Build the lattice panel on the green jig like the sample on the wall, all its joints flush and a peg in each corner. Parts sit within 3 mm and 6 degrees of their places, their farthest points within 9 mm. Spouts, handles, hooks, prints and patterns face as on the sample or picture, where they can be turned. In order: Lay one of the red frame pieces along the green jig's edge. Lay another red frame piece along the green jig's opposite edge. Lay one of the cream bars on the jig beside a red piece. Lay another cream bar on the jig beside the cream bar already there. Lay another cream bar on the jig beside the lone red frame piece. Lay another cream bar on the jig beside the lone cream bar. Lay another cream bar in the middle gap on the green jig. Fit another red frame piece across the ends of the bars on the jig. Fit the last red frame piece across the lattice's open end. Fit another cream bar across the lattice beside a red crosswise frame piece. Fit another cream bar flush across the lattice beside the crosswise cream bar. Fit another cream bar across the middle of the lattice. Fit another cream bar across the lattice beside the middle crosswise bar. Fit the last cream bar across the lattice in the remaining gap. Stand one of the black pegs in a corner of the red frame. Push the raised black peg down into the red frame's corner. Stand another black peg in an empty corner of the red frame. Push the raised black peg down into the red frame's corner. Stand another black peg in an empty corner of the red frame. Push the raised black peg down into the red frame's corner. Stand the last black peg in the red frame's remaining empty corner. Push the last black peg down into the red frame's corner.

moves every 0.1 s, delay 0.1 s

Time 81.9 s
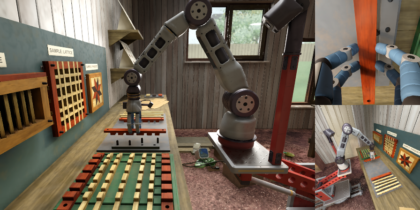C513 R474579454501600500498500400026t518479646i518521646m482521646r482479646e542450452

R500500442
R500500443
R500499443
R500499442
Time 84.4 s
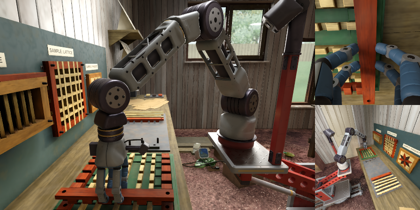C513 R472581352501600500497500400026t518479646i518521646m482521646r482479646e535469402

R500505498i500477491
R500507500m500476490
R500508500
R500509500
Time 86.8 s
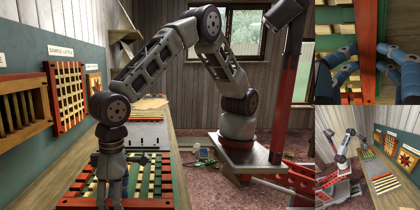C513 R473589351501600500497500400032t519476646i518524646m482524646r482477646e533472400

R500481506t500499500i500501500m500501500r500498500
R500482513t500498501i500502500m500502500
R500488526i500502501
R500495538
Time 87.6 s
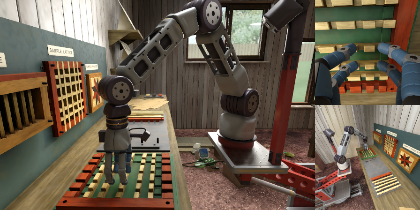C513 R473581372501600500497500400036t519474646i518526647m482526646r482474646e537462413

R500501558
R500501558
R499500558
R499499559
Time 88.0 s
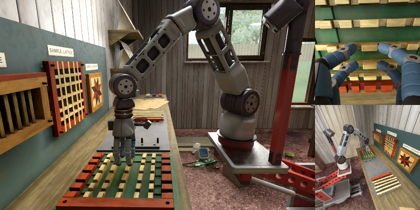C513 R473581395501600499497499400036t519474646i518526647m482526646r482474646e538456425

R500500559501499500500
R500500558
R499501558
R499500558
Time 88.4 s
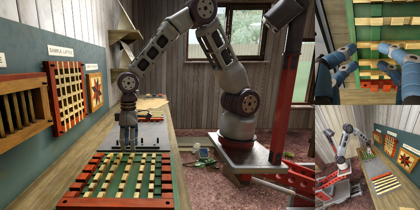C513 R473581419501600500498500400036t519474646i518526647m482526646r482474646e540453436

R499500558
R500500558
R500500559
R500500559
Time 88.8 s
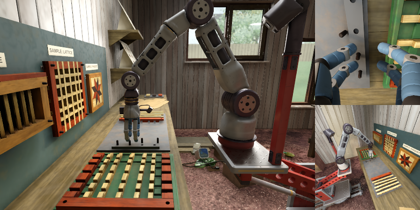C513 R473581443501600499498499400036t519474646i518526647m482526646r482474646e540451447

R500500558
R499500558
R499500558
R499500559
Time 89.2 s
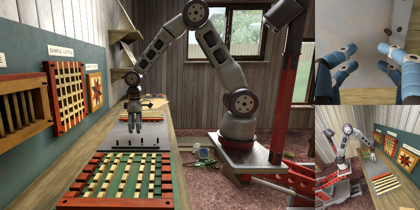C513 R473581466501600499498499400036t519474646i518526647m482526646r482474646e540451458

R500500558
R500500558
R500500558
R499500559501499500500
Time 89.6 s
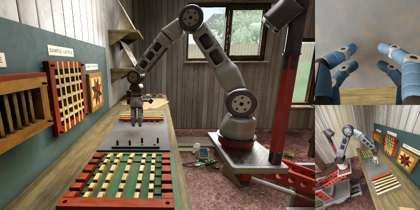C513 R474581490501600499498499400036t519474646i518526647m482526646r482474646e539453469

R500500558
R500500558
R500500558
R500500557
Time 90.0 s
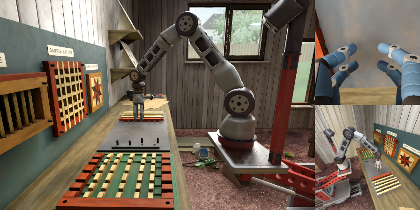C513 R474581514501600499499499400036t519474646i518526647m482526646r482474646e538457480

R500500553
R500500545
R500500532
R500501520
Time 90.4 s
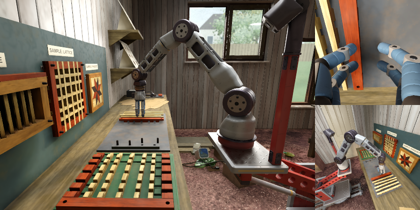C513 R474581535501600499499499400036t519474646i518526647m482526646r482474646e536463491

R499509509
R499515504
R500513500
hold
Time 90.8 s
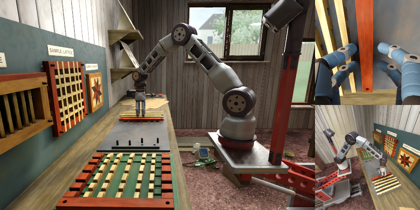C513 R474584541501600499499499400036t519474646i518526647m482526646r482474646e535466495

hold
hold
R501506500
R501512499
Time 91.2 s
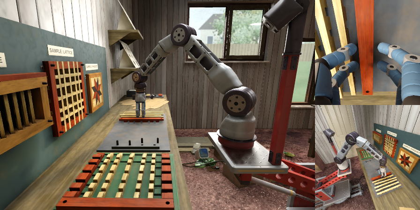C513 R474585541501600500499500400036t519474646i518526647m482526646r482474646e535466495

R501516499
R500514500
R501509500
hold
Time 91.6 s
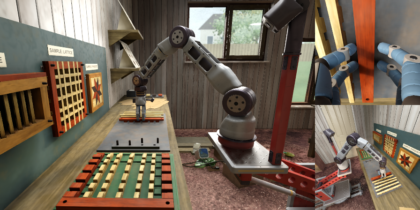C513 R474591541501600500499500400036t519474646i518526647m482526646r482474646e533468496

R500500500
hold
Rt500501500i500498499r500501500
Rt500504500i500494499m500496500r500504500
R500499501t500504500i500495500
Rt500504500i500496500r500504500
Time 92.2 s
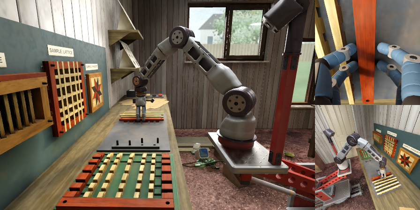C513 R474591541501600500499500400033t519475646i518524646m482525646r482475646e533468496

Rt500499500i500501500m500496500r500504500
R500499500t500499500r500505500
R500496500t500503499i500495499r500503499
R500487500t500507498i500490497m500492497r500509497
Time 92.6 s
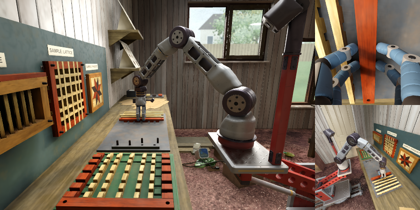C513 R474591541501600500499500400031t519477647i518523646m482522647r482478647e533468496

R500477499t500510497i500485495m500487495r500513495
R500472494i500486496
R500473487i500487496m500488496
R501482473
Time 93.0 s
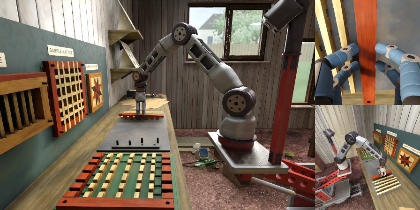C513 R474582539501600500499500400026t519479646i518521646m482521646r482479646e535465494

R501492461m500489497
R500499449t500509497
R500500443
R500500440
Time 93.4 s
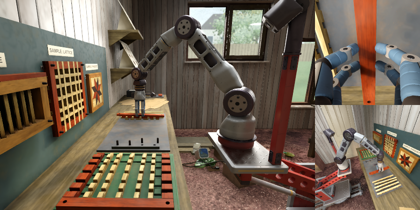C513 R474579523501600500499500400026t519479646i518521646m482521646r482479646e538459485

R501500440
R501500440
R501500439
R500499439499501500500
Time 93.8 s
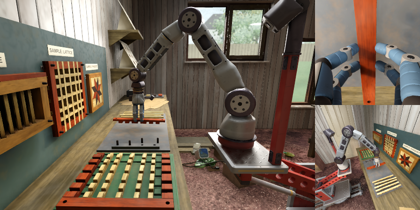C513 R474579498501600500499500400026t519479646i518521646m482521646r482479646e540454473

R500499440
R500500440
R501500440
R501500440
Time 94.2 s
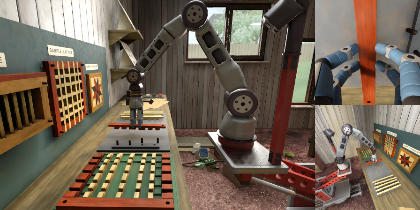C513 R474579474501600500498500400026t519479646i518521646m482521646r482479646e541451462

R501499440
R501500439
R501499439
R500500440
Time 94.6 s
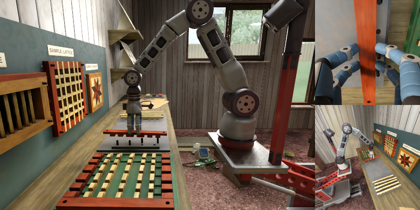C513 R474579449501600500498500400026t519479646i518521646m482521646r482479646e542450451

R500500441
R501500446
R501499453
R501499467
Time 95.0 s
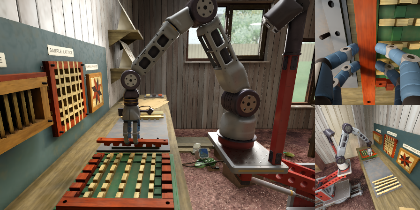C513 R474579426501600501498501400026t519479646i518521646m482521646r482479646e542451441

R500500479
R500504491
R500508496
R500507500
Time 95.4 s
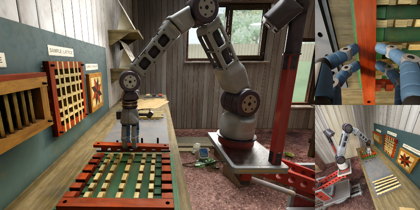C513 R474580418501600500498500400026t519479646i518521646m482521646r482479646e541452436

hold
hold
hold
R500501500500502498500t500511496i500484494m500486495r500515495
R501503499500502497500t500516494i500477491m500478492r500522492
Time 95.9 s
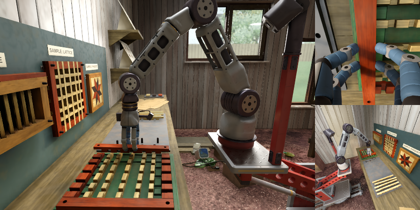C513 R474581418501600500498500400026t519479646i518521646m482521646r482479646e540452436

R501506499t500517494i500476490m500477491r500523491
R501507500500501499500
R500508500i500476490
R500509500
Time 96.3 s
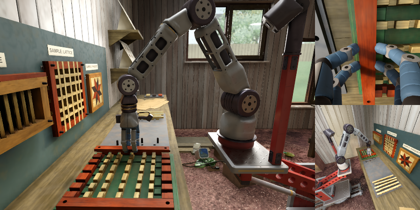C513 R475583418504600500496500400025t519479646i518520646m482521646r482480646e538454435

R500510500
R500511500
R500511500
R500513500
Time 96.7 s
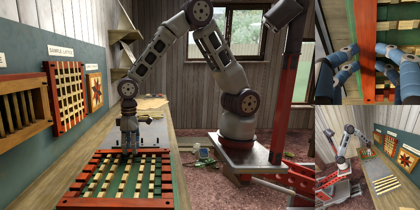C513 R474586418504600500496500400025t519479646i518520645m482520646r482479646e536455435

R500515500
R500515500
hold
hold
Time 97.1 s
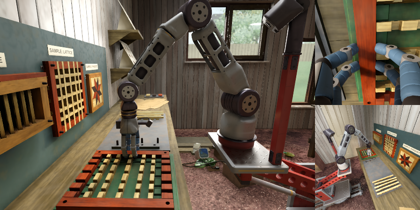C513 R474589418504600500496500400025t519479646i518519645m482520645r482479646e534456434

R501508500t500513495i500483494m500483494r500518493
R501506500t500504499i500494499m500494499r500506499
R501504500t500499500i500500501m500500501r500500501
R500502501i500501500m500501500r500500501
R500500501r500500499
Rt500499500i500500499m500500499r500500499
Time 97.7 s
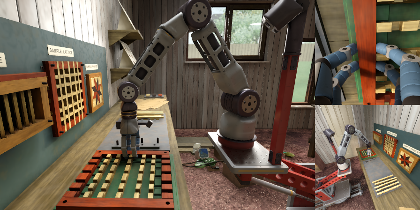C513 R475589418504600500496500400028t519477646i518521646m482522646r482477647e534456434

R500499500i500500499m500500499r500498499
R500497500t500498500
R500491500t500499500r500499500
R500484500
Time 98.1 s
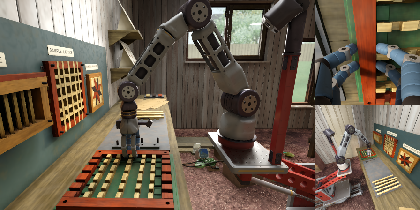C513 R475588418504600500495500400031t519475646i518522645m482523645r482476646e535456435

R500480500
R500481501i500502501m500501501r500499501
R500488506i500503501m500502501
R500496513t500499500i500503501m500502501
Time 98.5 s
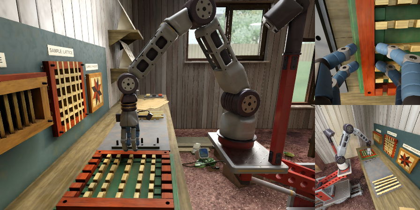C513 R475581419504600500495500400032t519475646i518523645m482523645r482475646e539453436

R500500526i500502501m500502501r500499500
R499500539500499500500
R499500550
R499501556
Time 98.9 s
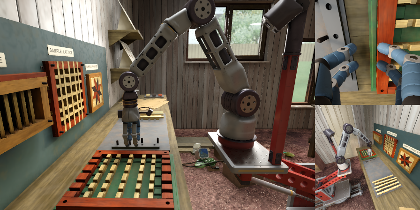C513 R474580430504600500496500400035t519474646i518526646m482525647r482474647e540452440

R499501560501500501500
R499500560
R499499560
R499500560500499500500
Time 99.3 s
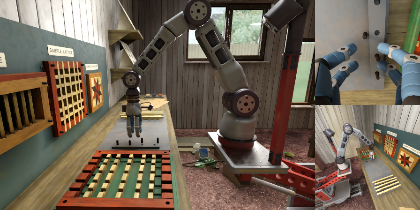C513 R474581454503600500496500400035t519474646i518526646m482526647r482474647e540451451

R499500560
R499500560
R499500560501500501500
R499501560
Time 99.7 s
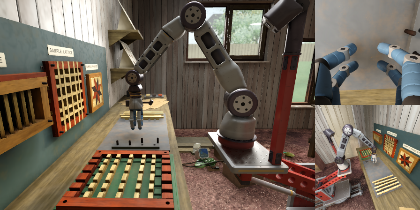C513 R474581479503600499497499400035t519474646i518526646m482526647r482474647e540452462

R499500559
R499500559501499500500
R499500559
R499500560
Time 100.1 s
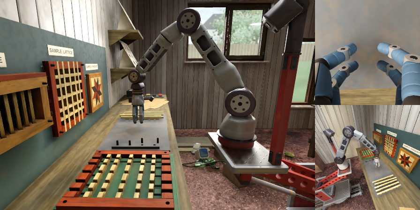C513 R474581503502600499498499400035t519474646i518526646m482526647r482474647e539455473

R499500560
R499499560501500501500
R499500559
R499500558
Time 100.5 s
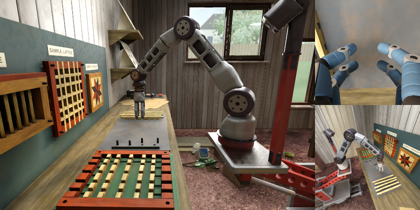C513 R474580527501600499498499400035t519474646i518526646m482526647r482474647e537460485

R499500554500499500500
R499500547
R500500533
R500502520
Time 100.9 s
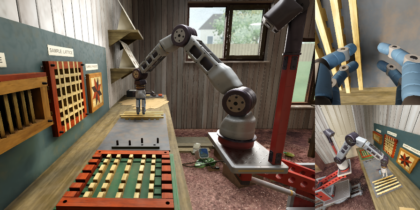C513 R474581548501600499499499400035t519474646i518526646m482526647r482474647e536466497

R499508509501500501500
R499515503
R500513500
hold
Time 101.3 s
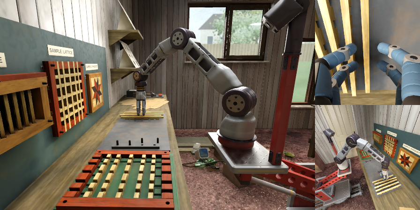C513 R474585552501600499499499400035t519474646i518526646m482526647r482474647e534469500

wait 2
R500501500t500503500i500497500m500496500r500503500
Rt500504500i500495500m500495500r500505500
R501502500t500504500m500495500r500505500
R501502500t500504500i500495500m500495500r500505500
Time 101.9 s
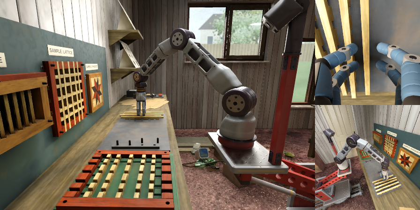C513 R474585552501600500499500400031t519477646i518523646m482523647r482476647e534470501

R501503500t500504500i500496500m500496500r500505500
R501503499t500502500i500496499m500496499r500504499
R501506499t500508498i500489496m500488496r500512496
R501509500t500500501i500499500m500499500r500501500
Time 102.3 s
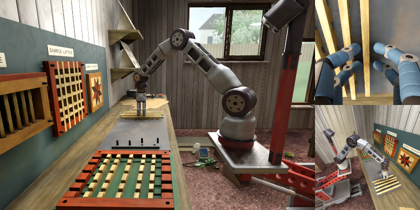C513 R474586552501600500499500400021t519481646i518518646m482518646r482482646e534470501

R500512500t500505498i500493498m500493498r500507498
R500511500t500498501i500504502m500505502r500495502
R500507500
Ri500505502m500506502r500493503
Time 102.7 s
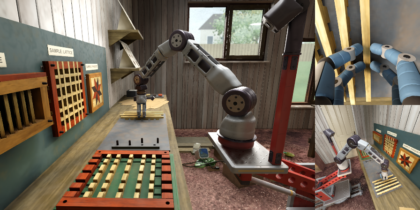C513 R474590552500600500499500400011t519485645i518513645m482512645r482489644e533472502

hold
Rm500501500r500499500
Rt500502500i500499500m500498500r500502500
Rt500505500i500495500m500495500r500505500
R500499501m500495500
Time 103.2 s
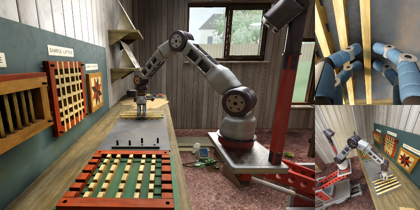C513 R475591551501600500499500400018t519483647i518517647m482517647r482483647e533472502

Rt500505500i500495500m500495500r500505500
Rt500500499i500499500m500494500r500505500
R500499500t500503498i500495498m500496498r500504498
R500496500t500506497i500490496m500491496r500509496
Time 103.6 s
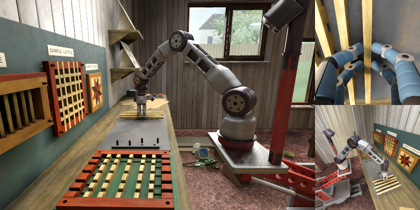C513 R475591552501600500499500400011t519487647i518514647m482513647r482486647e533472502

R500487500t500510497i500486494m500487494r500513494
R500478499m500487494r500513494
R500472494
R500474487
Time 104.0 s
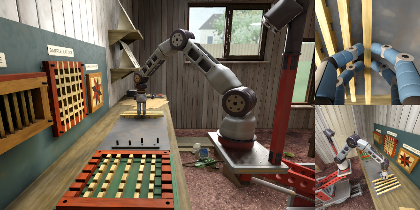C513 R475586552500600500499500400009t519488646i518513647m482512646r482487646e534470501

R500482474
R500494462i500486494
R500499451
R500500445
